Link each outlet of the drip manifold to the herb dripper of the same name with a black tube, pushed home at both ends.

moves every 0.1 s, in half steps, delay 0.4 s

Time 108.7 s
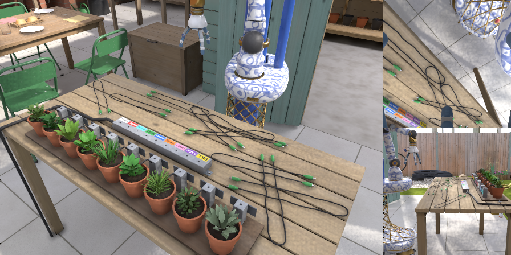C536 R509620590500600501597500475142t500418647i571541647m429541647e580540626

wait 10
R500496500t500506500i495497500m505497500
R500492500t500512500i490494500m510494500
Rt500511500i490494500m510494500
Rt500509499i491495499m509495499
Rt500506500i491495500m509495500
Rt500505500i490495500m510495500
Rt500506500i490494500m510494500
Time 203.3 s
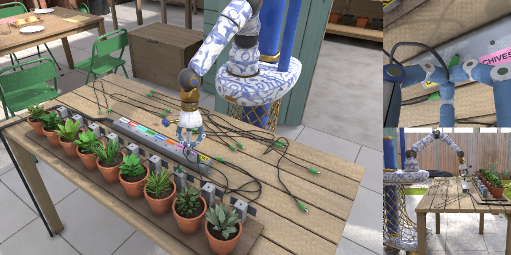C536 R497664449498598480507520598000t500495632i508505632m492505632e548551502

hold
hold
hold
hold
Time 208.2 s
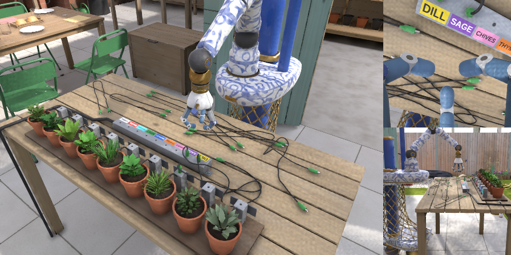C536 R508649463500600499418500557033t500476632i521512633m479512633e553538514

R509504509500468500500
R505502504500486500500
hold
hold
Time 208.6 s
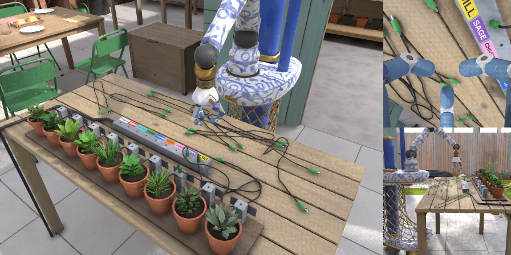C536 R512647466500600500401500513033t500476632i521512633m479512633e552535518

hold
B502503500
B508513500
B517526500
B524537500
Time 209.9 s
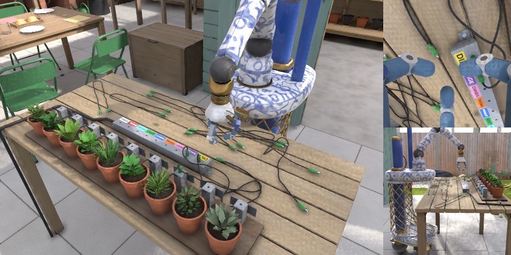C536 R523648436500600500400500503033t500476632i521512633m479512633e562534487

hold
hold
hold
hold
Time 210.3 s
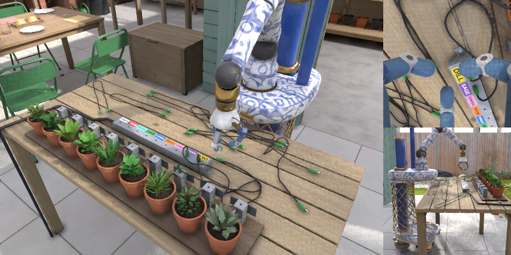C536 R524648433500600500400500503033t500476632i521512633m479512633e563534485

hold
R506514508
R513534518
R521556529
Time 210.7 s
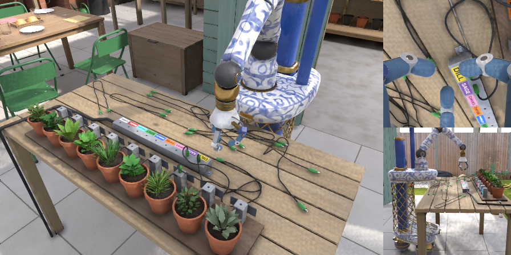C536 R524648433500600500400500503033t500476632i521512633m479512633e563534485

R529574541
R530582542
R528580539
R517562524
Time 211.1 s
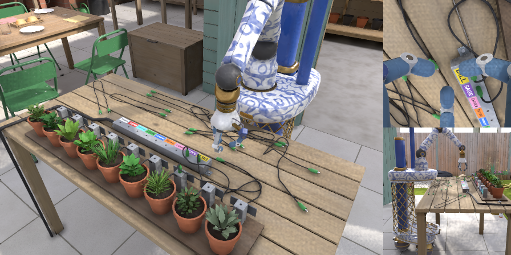C536 R526653435500600500400500503033t500476632i521512633m479512633e563535484

R508540511
R503520505
hold
hold
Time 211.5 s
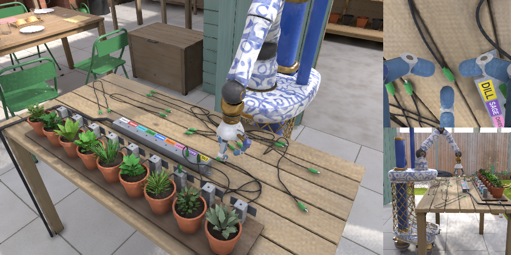C536 R532668443500600500400500503033t500476632i521512633m479512633e562538480

hold
R496500505
R492504513
R490512520500502500500
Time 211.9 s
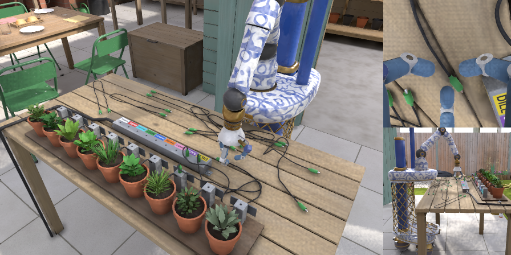C536 R533674444500600500400500503032t500476632i521512633m479512633e560541478

R489520523500504500500
R491530519
R494534512
R496526505
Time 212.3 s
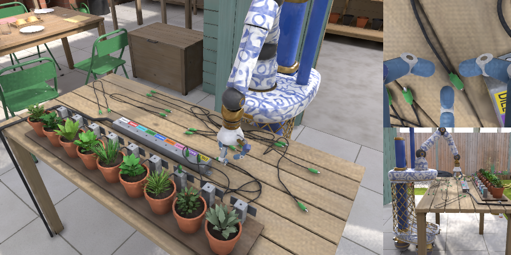C536 R532675446500600500400500504032t500476632i521512633m479512633e559541478

R500516503
R500508500
R500502500
hold
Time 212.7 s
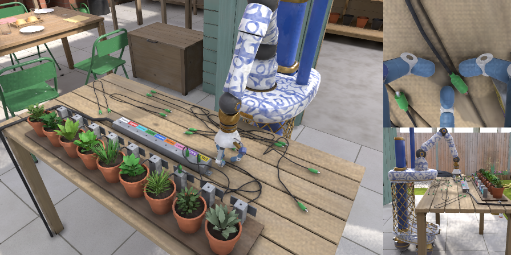C536 R531681450500600500400500505032t500476632i521512633m479512633e555544476

hold
R500502500
R500504500
R500508500i500501500m501500501
R500500500
hold
Rm500500501
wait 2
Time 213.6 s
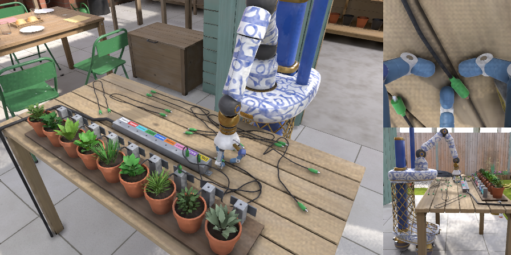C536 R531683450500600500400500505032t500476632i520511632m479512632e554545475

hold
Rt500505500i496497500m504498500
hold
Rm504498500
Rt500503500i496498500m504498500
Rt500503500i496498500m504498500
Rt500503500i496498500m504498500
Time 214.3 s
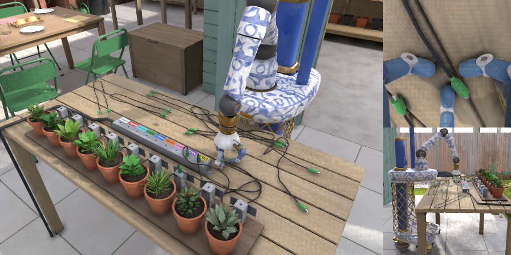C536 R531683450500600500400500505028t500478632i519511632m481511632e554545475

Rt500504500i496498500m504498500
Rt500504500i496498500m504498500
Rt500504500i500500501m499500500
Rt500504500i501500500
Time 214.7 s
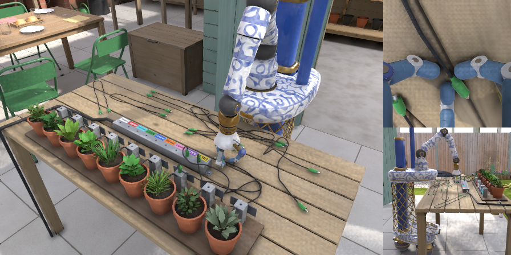C536 R531683450500600500400500505018t500483632i514508632m486508632e554545475

Rt500504500
R500500500t500504500
Rt500504500
Rt500504500
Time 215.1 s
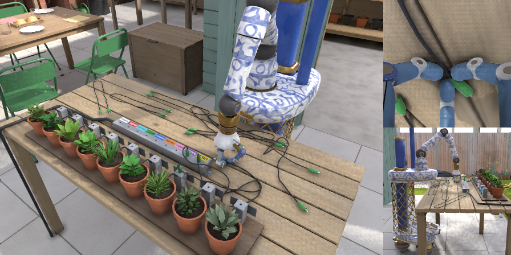C536 R531683450500600500400500505011t500486632i512507633m489507632e554545475

Rt500505500
Rt500505500
Rt500505500
Rt500501500i499499500
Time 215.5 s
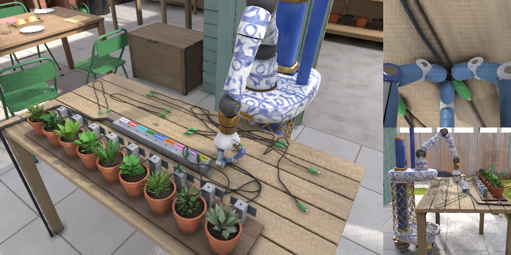C536 R531683450500600500400500505010t500492632i513507632m486508632e554545475

Rt500502498i496497498m504498498
Rt500504497i493495496m507496497
Rt500505496i492495495m508496496
hold
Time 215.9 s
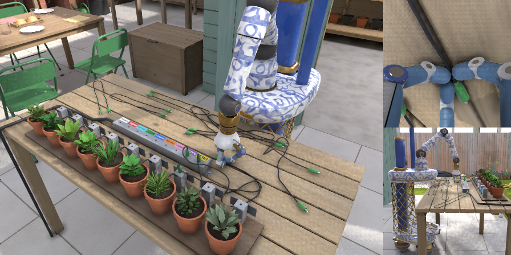C536 R531683450500600500400500505007t500496633i513508633m486508632e554545475

R500496500t500504497m504498498
R500490500500502500500t500503499i496497498m501499500
R502478499t500502499i497497498
R504468499
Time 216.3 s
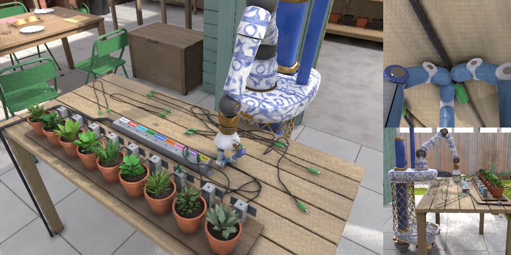C536 R531683450500600500400500505002t500497632i511507632m491505631e554545475

R504460499t500503498
R505456497
R506464498
R504484499
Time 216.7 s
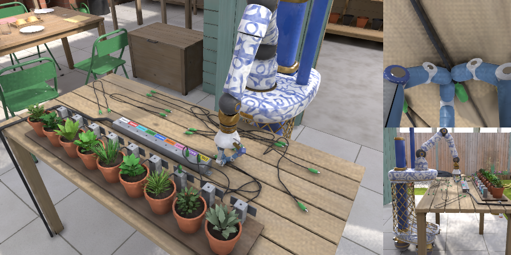C536 R531680450500600500400500506002t500497632i511507633m490506631e555544476

hold
hold
hold
hold
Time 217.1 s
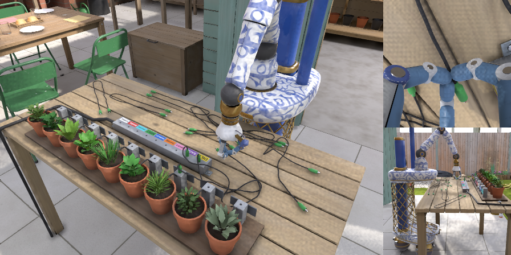C536 R532671449500600500400500506002t500497632i511507633m490506631e560538481

R498478494498502501500
R498452484495508503500
R502428464485520506500
R501414443474534509500
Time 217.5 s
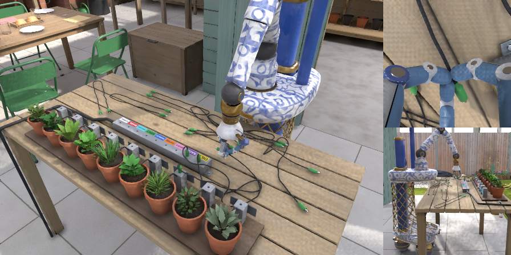C536 R532672449500600500400500506002t500497632i511507633m490506631e560538481

R501414426466544507500
R498424415461546508500
R497436411459546505500i495496497m502499498
R500444407457544501500t500504497m503498498
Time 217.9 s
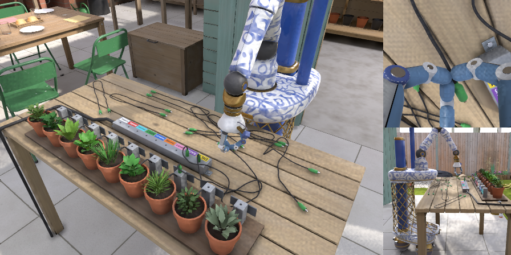C536 R532660443496600492401497517002t500497632i511507633m490506631e564533486

R500452404454544498500t500505497i494495496m504498498
R498460401452542495500i493495495m504498497
R498470398448542493500t500506496m505497497
R495478397447540491500i492494495
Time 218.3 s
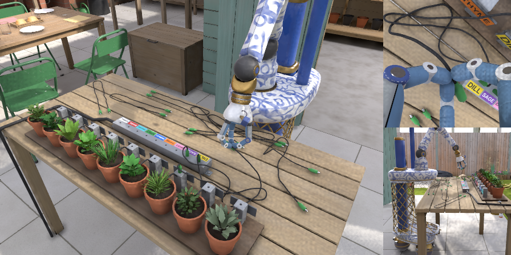C536 R531644423484593467413503550002t500497632i511507633m490506631e572528494

R495490397447538488500
R497504399445534485500e421546451
R498530401443530482500e419570432
R500552414447524481500e429590425
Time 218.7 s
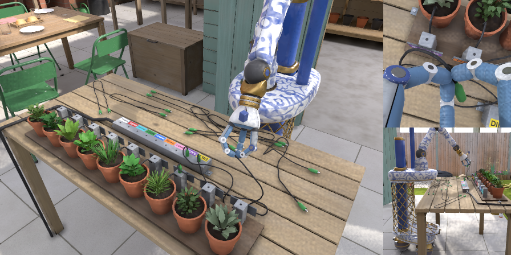C536 R530635401472577442434528570001t500498632i511508633m491505631e572529491

R499556444466514487500
R499546478
R499526496496500501500
R499510498i493495495
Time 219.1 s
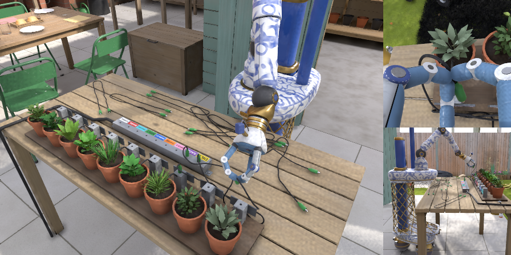C536 R529640376462551423459566564001t500498633i510507633m491505631e554544476

Rt500504498i496496497m502499499
Rt500503498i496497497m501499499
R500500503
R502502506
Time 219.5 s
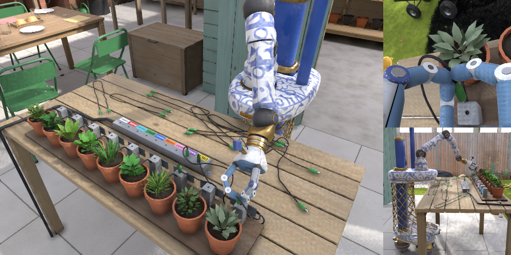C536 R528646373461547421462570560001t500498633i510507633m491505631e551551472

R505502506m502499499
R506502508
R504504509
R504504509
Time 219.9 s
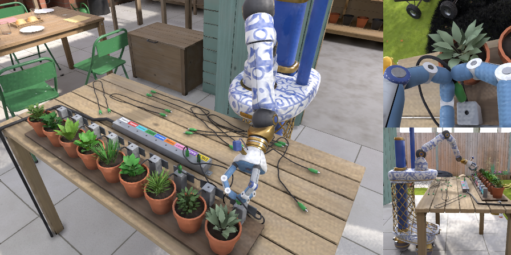C536 R529647374461547421462570560002t500498633i511507633m490506631e551551472

R504506509
R505508506
R502508503
R501508502
